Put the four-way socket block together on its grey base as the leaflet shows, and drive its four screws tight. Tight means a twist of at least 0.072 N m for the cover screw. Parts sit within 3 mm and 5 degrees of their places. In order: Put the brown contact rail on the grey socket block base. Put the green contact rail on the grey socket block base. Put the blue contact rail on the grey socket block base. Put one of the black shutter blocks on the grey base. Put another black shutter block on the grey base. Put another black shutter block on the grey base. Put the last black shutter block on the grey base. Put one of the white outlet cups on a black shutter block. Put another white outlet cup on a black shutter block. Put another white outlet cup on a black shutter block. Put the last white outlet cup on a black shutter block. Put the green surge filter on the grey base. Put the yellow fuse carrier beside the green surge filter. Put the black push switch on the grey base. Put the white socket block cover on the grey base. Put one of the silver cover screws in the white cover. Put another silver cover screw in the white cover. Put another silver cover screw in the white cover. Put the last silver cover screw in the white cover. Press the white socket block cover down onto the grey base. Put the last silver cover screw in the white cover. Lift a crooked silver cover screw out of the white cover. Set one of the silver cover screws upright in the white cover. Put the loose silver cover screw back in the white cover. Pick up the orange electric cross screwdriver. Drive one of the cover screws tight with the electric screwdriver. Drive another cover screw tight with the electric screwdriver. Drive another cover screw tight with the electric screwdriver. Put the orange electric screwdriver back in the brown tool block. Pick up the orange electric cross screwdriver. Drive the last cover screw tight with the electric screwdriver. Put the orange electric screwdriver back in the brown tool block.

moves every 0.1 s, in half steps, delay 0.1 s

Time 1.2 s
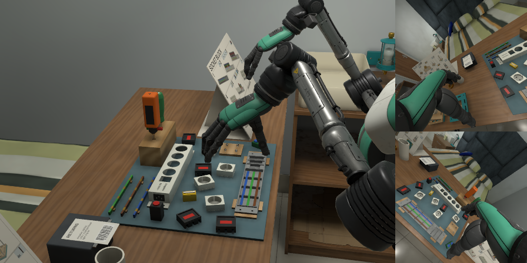C527 R547617564500600500400500501096t515488623i521606624m504606625r487607622l472604602e621636576 L515620460500600500600500499096t515512623i521394624m504394625r487393622l472396602e557597380

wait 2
Ri501500500r500489501l500498501
Ri502500500m501500500r500458494l502476507
Rm502500500r502437467l506446496
Rm502500500r503451448l507440468
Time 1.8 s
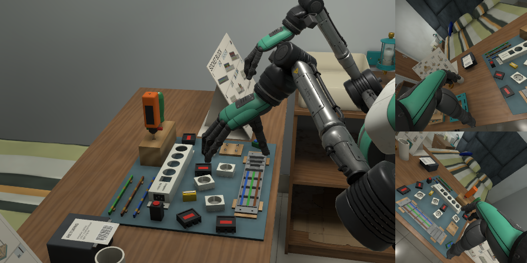C527 R547617564500600500400500501096t515488623i523605624m505606625r487575619l473587608e621636576 L515620460500600500600500499096t515512623i521394624m504394625r487393622l472396602e557597380

Ri501500500l505464455
Rl501490466
Rl500501485
Ri500498501r500501495
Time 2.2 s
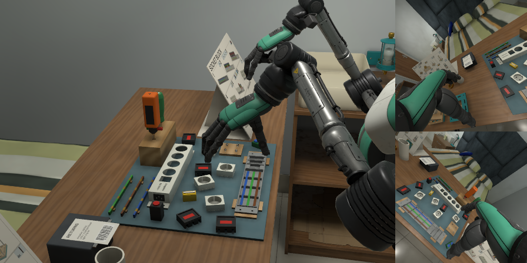C527 R547617564500600500400500501096t515488623i524605624m506606625r490539571l479538564e621636576 L515620460500600500600500499096t515512623i521394624m504394625r487393622l472396602e557597380

Rt500506501i500491501m500494500l500501497 L500500490
Rt500511501i500486501m500488500 L500500473
Rt500512501i500488500m500488500 L499498446
R502498499t500513500i500490500m500488500 L499498421
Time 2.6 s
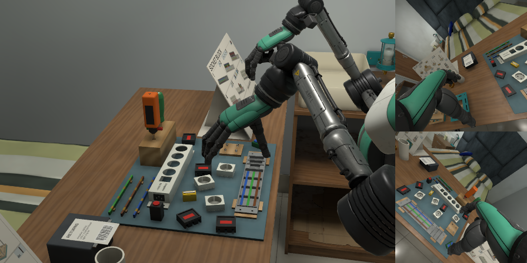C527 R547617564500600500400500501084t515496624i524593626m506597625r490540566l478539560e621636576 L515620457500600500600500498096t515512623i521394624m504394625r487393622l472396602e557598378

Rt500512500i500489500m500488500 L497498402
Rt500513500i500489500m500488500 L497500392e528522410
Rt500512500i500489500m500488500 L498498387e535524409
Rt500511500i500488500m500488500 L500498386e539530411
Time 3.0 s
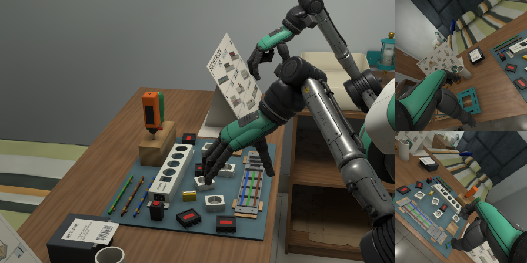C527 R547617564500600500400500501054t515512624i524580626m506582625r490540566l478539559e621636576 L514620438500600500600500498096t515512623i521394624m504394625r487393622l472396602e561602363

Rt500510500i500487500m500488500 L498498384e542532419
Rt500509500i500487500m500488500 L497498385e546534424
Rt500510500i500493500m500488500 L497498385e547536430
Rt500510500i500495500m500494500 L498498387e551536435
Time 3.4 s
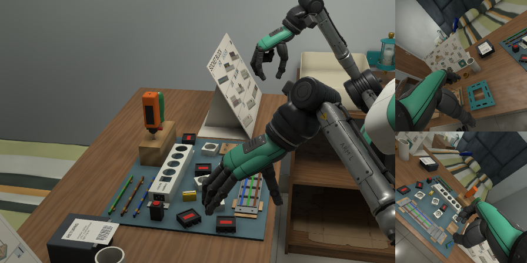C527 R547617564500600500400500501026t515524624i524564626m506566626r490540566l478539559e621636576 L514620414500600500600500498096t515512623i521394624m504394625r487393622l472396602e569608346

Rt500504500m500496500 L498500387
Rt500504500 L498500387
Rt500503499i500498499m500497499 L498500390
Rt500502500i500500499m500499500 L498498397
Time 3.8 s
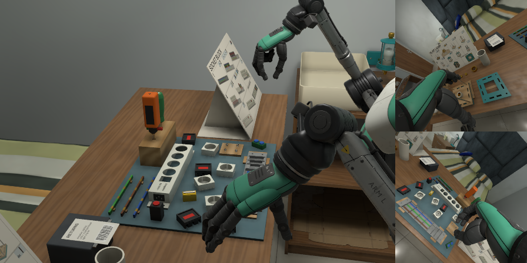C527 R547617564500600500400500501014t515532625i524560626m506561626r490540566l478539559e621635576 L514620392500600500600500498096t515512623i521394624m504394625r487393622l472396602e579616334

L500500416
Rm500501500 L499498438
L498498464
L499498486
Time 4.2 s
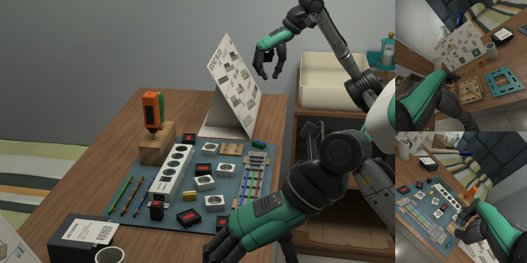C527 R547617564500600500400500501012t515533625i524560625m506560625r490540566l478539559e621635576 L513620376500600500600500498096t515512623i521394624m504394625r487393622l472396602e586621328

L500500497
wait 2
R502498499 L500498500
R502490499e496496501 L503488500e500494500
R503476500e496484501 L503474500500500503500e497488502
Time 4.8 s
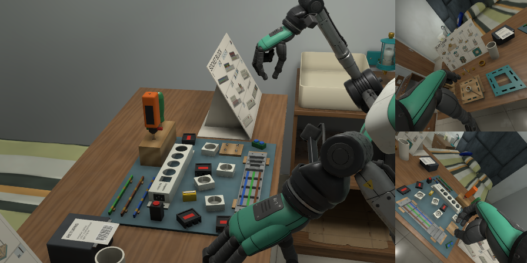C527 R547617564500600500400500501013t515533625i524561625m506561625r490540566l478539559e621635576 L513620375501600500600499499096t515512623i521394624m504394625r487393622l472396602e587622328

R504462499500500503500e500468500 L506460501e495478504
R504452499e500458500 L506450501e489474508
R504456499e504458499 L504456499e490472507
R500464500e507460500 L500464500e496474505
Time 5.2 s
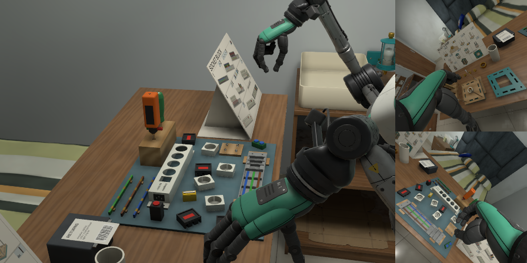C527 R548610564499600500400499501013t515533625i524561625m506561625r490540566l478539559e620630576 L514613375499600500600501498096t515512623i521394624m504394625r487393622l472396602e586618329

R500468500e512460499 L498470501e501472504
R500466500e512458499 L500466500e501470504
R500464500e513458500 L502466499e502468503
R500464500e512458499 L502462499e504466505
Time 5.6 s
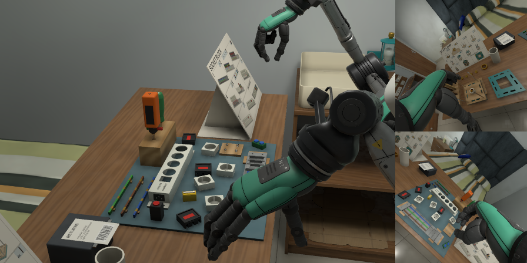C527 R548603564499600500400499501013t515533625i524561625m506561625r490540566l478539559e622622576 L514605375499600499600501499096t515512623i521394624m504394625r487393622l472396602e585612330

R500464500e510458500 L500462500e502466506
R500464500e510458500 L498464501e499468506
R500462500e510456500 L498464501e501468504
R499460498e509454498 L498462501e500466507
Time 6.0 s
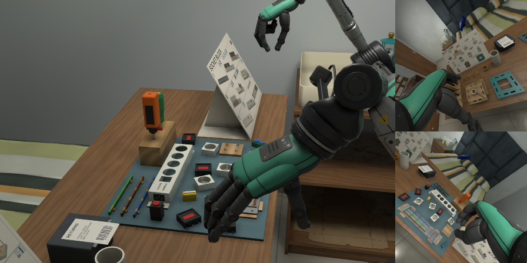C527 R548596564499600500400499501013t515533625i524561625m506561625r490540566l478539559e624613576 L514598375499600499600501499096t515512623i521394624m504394625r487393622l472396602e586605331

R499462498e510454500 L500462500e502466506
R499462498e510454500 L499462498e502466506
R498460501e507452500 L500460500e499466508
R498458501e507452500 L498460501e497466510
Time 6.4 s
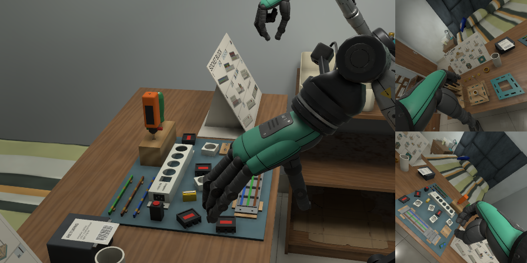C527 R548588564499600500400499501013t515533625i524561625m506561625r490540566l478539559e625604576 L514590375499600500600501499096t515512623i521394624m504394625r487393622l472396602e586598332

R498460501e507450500 L498460501e497466510
R497462500e507450500 L497462500e497468510
R497466500499498498500e510452500 L497468500502500499500e496472508
R497476500e510462500 L497478500e496482508
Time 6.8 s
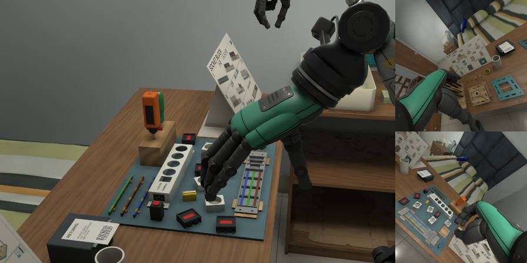C527 R547580564499600500400499501013t515533625i524561625m506561625r490540566l478539559e627594576 L514582375499600499600501498096t515512623i521394624m504394625r487393622l472396602e585592334

R497490500e508480501 L497490500e493496508
Re503496500
hold
L500498500
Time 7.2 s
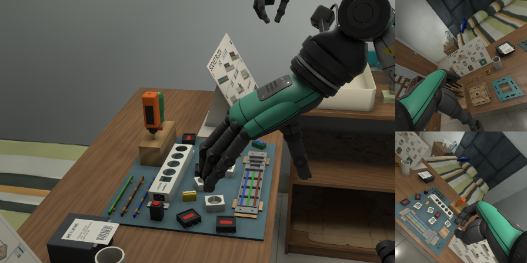C527 R547577564500600499400500500013t515533625i524561625m506561625r490540566l478539559e628589576 L513580375500600500600500499096t515512623i521394624m504394625r487393622l472396602e584590335

hold
hold
R502498499 B502501500
B508503501
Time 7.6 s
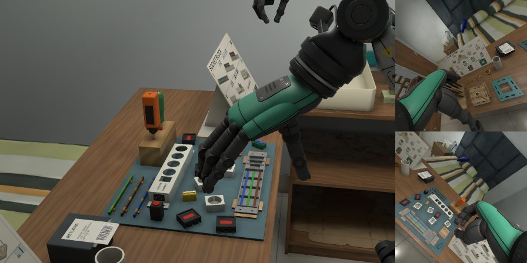C527 R547577564500600499400500500013t515533625i524561625m506561625r490540566l478539559e628589576 L513580375500600500600500498096t515512623i521394624m504394625r487393622l472396602e584590335

B517506501
B526509502
B533511502
B536512503
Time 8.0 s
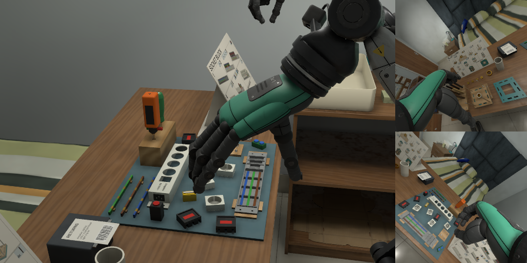C527 R542577562499600499400499500013t515533625i524561625m506561625r490540566l478539559e622589574 L509579373499600500600501499096t515512623i521394624m504394625r487393622l472396602e578590333

B535512503
B531511503
B525508502
B516505501
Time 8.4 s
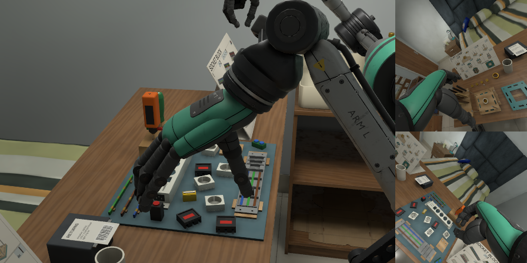C527 R525577556500600499400500499013t515533625i524561625m506561625r490540566l478539559e607589569 L493580367500600500600500500096t515512623i521394624m504394625r487393622l472396602e565590328

hold
hold
hold
hold
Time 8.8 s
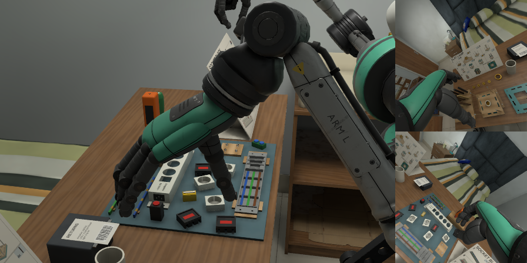C527 R521577555500600499400500499013t515533625i524561625m506561625r490540566l478539559e603589568 L490580365500600500600500500096t515512623i521394624m504394625r487393622l472396602e562590327

hold
hold
hold
hold
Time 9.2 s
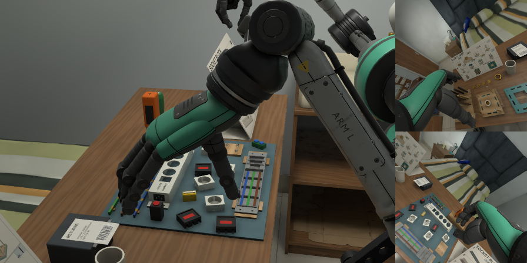C527 R521577555500600499400500499013t515533625i524561625m506561625r490540566l478539559e603589568 L490580365500600500600500500096t515512623i521394624m504394625r487393622l472396602e562590327

hold
E495504
E476520
E453540
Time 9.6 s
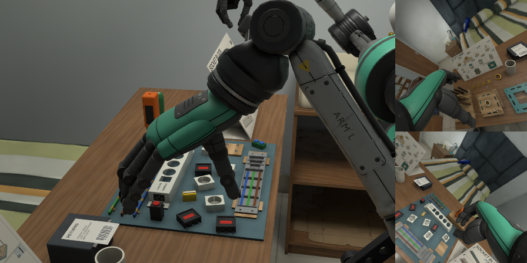C527 R522577555500600499400500499013t515533625i524561625m506561625r490540566l478539559e603589568 L491579366500600500600500500096t515512623i521394624m504394625r487393622l472396602e562590327

E438552
E446546
hold
hold
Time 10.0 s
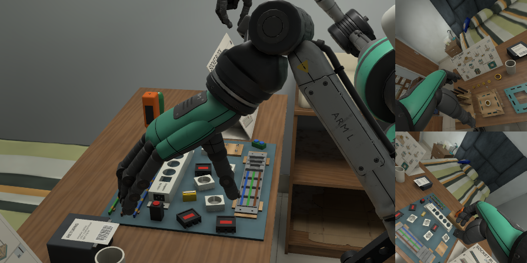C527 R521577555500600499400500499013t515533625i524561625m506561625r490540566l478539559e603589568 L490579365500600500600500500096t515512623i521394624m504394625r487393622l472396602e562590327

L500500500
hold
hold
hold
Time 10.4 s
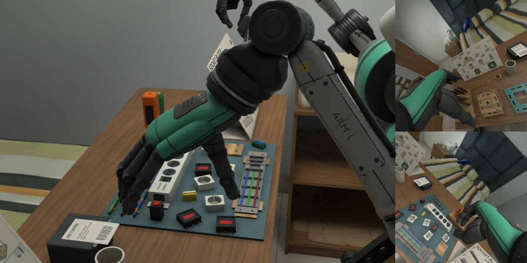C527 R521577555500600499400500499013t515533625i524561625m506561625r490540566l478539559e603589568 L490580365500600500600500500096t515512623i521394624m504394625r487393622l472396602e562590327

hold
R500500500
hold
R499502502500502500500
R496506505500504500500
R496508507498504499500
R496510507498506499500
R495512509498508499500
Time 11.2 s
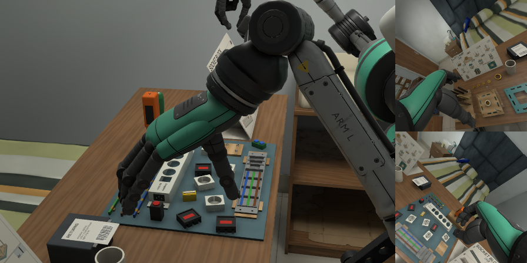C527 R521578556500600499400500501013t515533625i524561625m506561625r490540566l478539559e603589568 L490580365500600500600500500096t515512623i521394624m504394625r487393622l472396602e562590327

R492516509498508499500
R490518512498508499500
R490520515497510500500
R490524515497512500500
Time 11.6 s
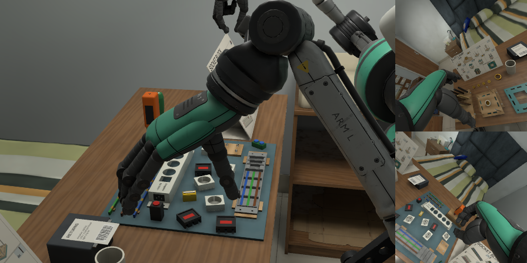C527 R519581558501600497400501507013t515533625i524561625m506561625r490540566l478539559e604590568 L490580365500600500600500500096t515512623i521394624m504394625r487393622l472396602e562590327

R490528515496512499500
R489530517497512497500e506508499
R486534517497512497500e504510501
R485538516496514499500e507510501
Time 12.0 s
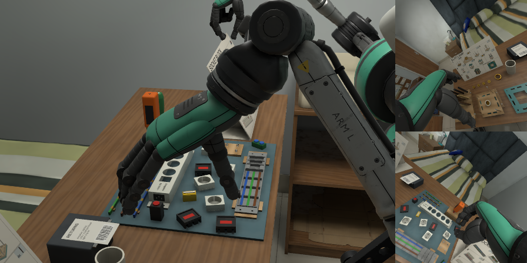C527 R517587561502600495401503515013t515533625i524561625m506561625r490540566l478539559e606591568 L491580365500600500600500500096t515512623i521394624m504394625r487393622l472396602e562590327

R483540514494514498500e510508500
R483542514494514498500
R483546512494512498500
R481550510494512501500
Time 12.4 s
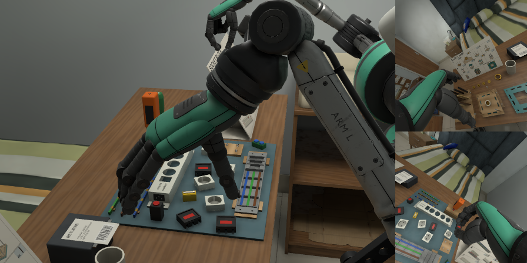C527 R513596564503600491403505525013t515533625i524561625m506561625r490540566l478539559e607593569 L490579365500600500600500500096t515512623i521394624m504394625r487393622l472396602e561590327

R478554505494512501500
R476556501494512498500
R474558497494510498500
R472558493494508498500
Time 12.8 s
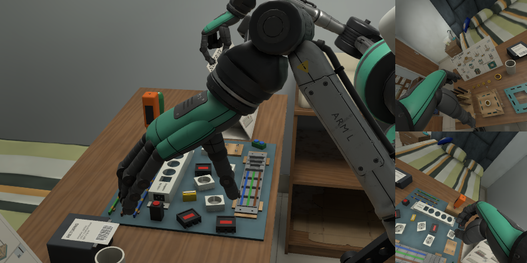C527 R509607565503599486406507532013t515533625i524561625m506561625r490540566l478539559e608594569 L490580366500600500600500500096t515512623i521394624m504394625r487393622l472396602e561590327

R470560486493508499500
R468560479493506499500
R468558473496504499500
R466556469496504499500e481500498
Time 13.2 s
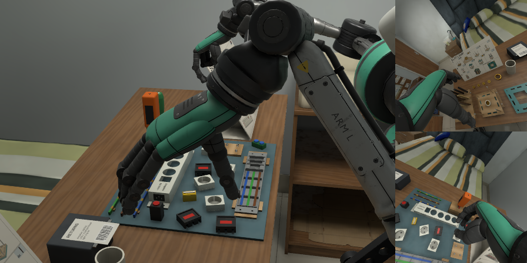C527 R503619562503598481407510536013t515533625i524561625m506561625r490540566l478539559e606595569 L490580366500600500600500500096t515512623i521394624m504394625r487393622l472396602e561590327

R465556464e478496498
R465554458497500500500e474492497
R464550452e470488496
R464548450
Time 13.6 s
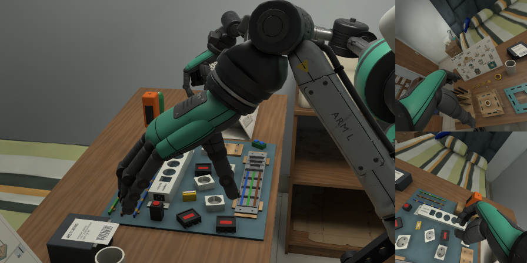C527 R496630554504598479408512537013t515533625i524561625m506561625r490540566l478539559e601594568 L490579366500600500600500500096t515512623i521394624m504394625r487393622l472396602e562590327

R466546446500498500500
R468542445502496501500
R468538445502494501500
R470534445503494503500
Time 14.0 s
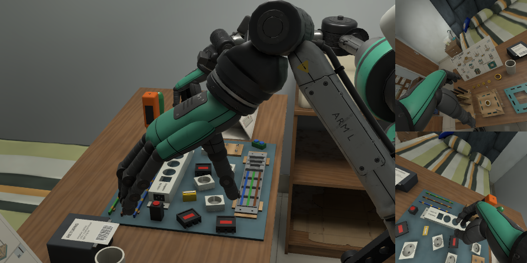C527 R489640543504598480407511535013t515533625i524561625m506561625r490540566l478539559e594592567 L490580366500600500600500500096t515512623i521394624m504394625r487393622l472396602e562590327

R473532447503494503500
R478530448505494504500
R478526451506494502500
R481524454506494502500
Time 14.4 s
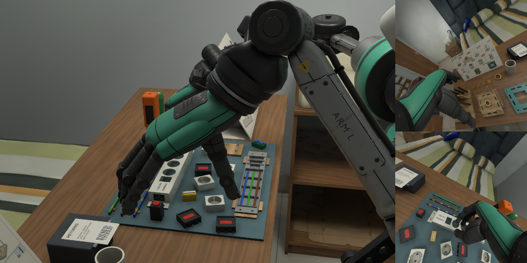C527 R483646533504598483405509531013t515533625i524561625m506561625r490540566l478539559e586590565 L490580365500600500600500500096t515512623i521394624m504394625r487393622l472396602e562590327

R483522458507494504500
R485520462507494504500
R487516466509494502500
R489516473509494502500
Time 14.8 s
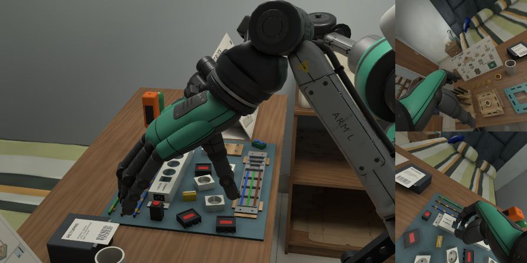C527 R480651525503599488404506527013t515533625i524561625m506561625r490540566l478539559e579588562 L490580365500600500600500500096t515512623i521394624m504394625r487393622l472396602e562590327

R491514477507494504500
R492512481507494504500
R494510485506496502500e501668493
R495510488506496502500
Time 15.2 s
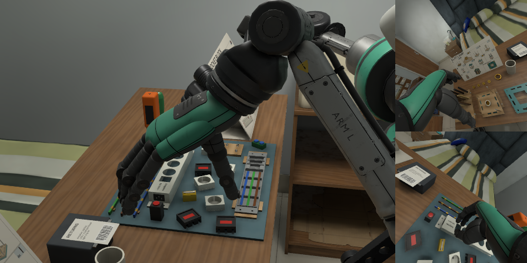C527 R478654521502600493403503524013t515533625i524561625m506561625r490540566l478539559e574587560 L490580365500600500600500500096t515512623i521394624m504394625r487393622l472396602e562590327

R495510488506496502500
R495510488509498502500
R497506495506498502500e506614505
R498504496504498501500
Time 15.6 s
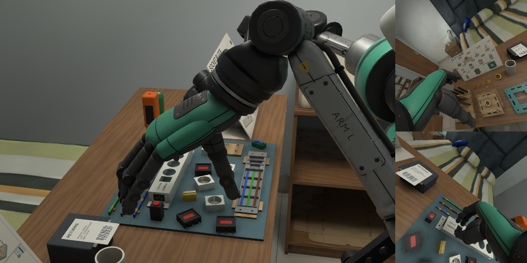C527 R477656519501600498402501522013t515533625i524561625m506561625r490540566l478539559e572586559 L490580365500600500600500500096t515512623i521394624m504394625r487393622l472396602e562590327

R498502499e511610509
R497502497503500500500e509608508
R498502499502500501500e512610510
Re512610510
Re512610510
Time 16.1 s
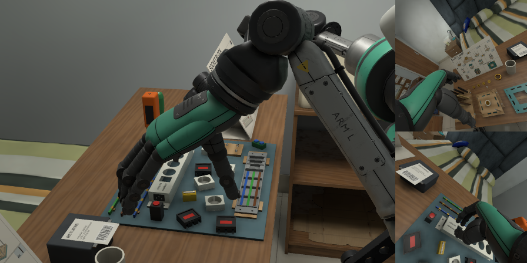C527 R476656519500600499402501521013t515533625i524561625m506561625r490540566l478539559e571586558 L490580365500600500600500500096t515512623i521394624m504394625r487393622l472396602e562590327

Re512608510
Re512608510
Re512608510
Re511608509
Re511608509
Re511608509
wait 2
R489504504e491488492
R477512512502500501500e483480486 Le505496497
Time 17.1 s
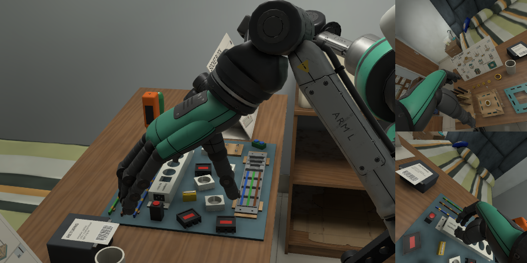C527 R476656518500600500402500521013t515533625i524561625m506561625r490540566l478539559e571586558 L490580365500600500600500500096t515512623i521394624m504394625r487393622l472396602e562590327

R458532523e466476472
R442558533502500504500e451480459
R425574542501500506500e432486441
R419584545502500507500e422494425
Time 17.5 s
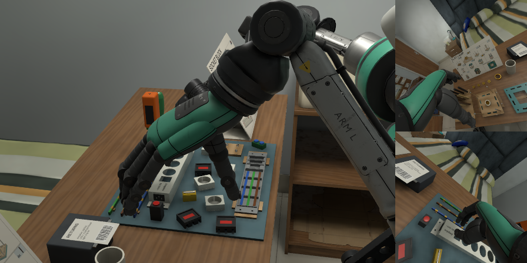C527 R469663523499600501402499521013t515533625i524561625m506561625r490540566l478539559e564582553 L491580365500600500600500500096t515512623i521394624m504394625r487393622l472396602e562590327

R426586543e412494402
R448558532501500506500e428490408
R470520517e462490446
R491500505502502504500
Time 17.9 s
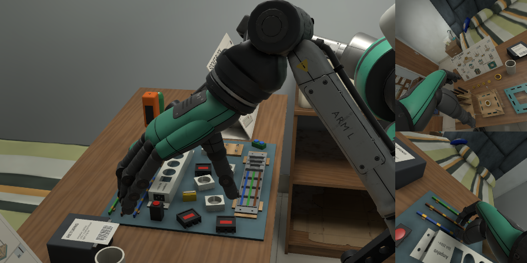C527 R455678531496600501402496521013t515533625i524561625m506561625r490540566l478539559e548580536 L490580366500600500600500500096t515512623i521394624m504394625r487393622l472396602e562589327

hold
hold
hold
R516496503e512498520
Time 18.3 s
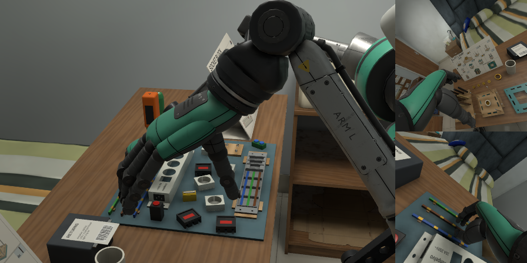C527 R453678532494600502403494522013t515533625i524561625m506561625r490540566l478539559e547580534 L491579366500600500600500500096t515512623i521394624m504394625r487393622l472396602e562589327

R532490508498500499500e529488537
R545482514e537482546
R553480515
R555476514
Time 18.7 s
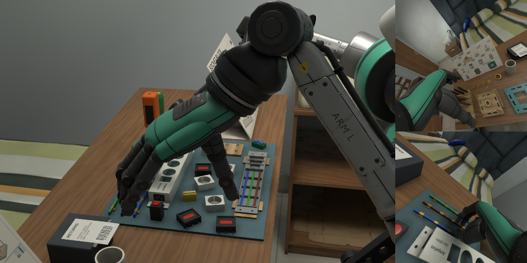C527 R459677533495600502403495522013t515533625i524561625m506561625r490540566l478539559e551578539 L490580365500600500600500500096t515512623i521394624m504394625r487393622l472396602e562590327

R557480513500500497500
R554480513
R554480513500498497500
R555482514
